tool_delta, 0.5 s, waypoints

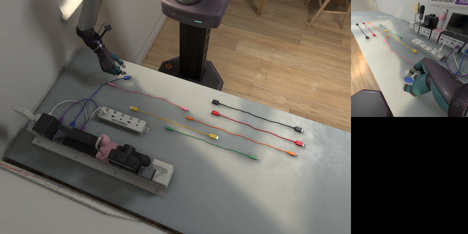R -265 965 711, 54 84 10, 18 0 -98, 12, tips 16 27 125, 15 66 126, 7 43 74, -10 40 66, -22 39 60. Base. Camera 1797, -1 90 43, 100 1 0

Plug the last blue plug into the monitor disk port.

R481518532500499500504t500497500i500503500m500500500r500500500l500500500 B500500500
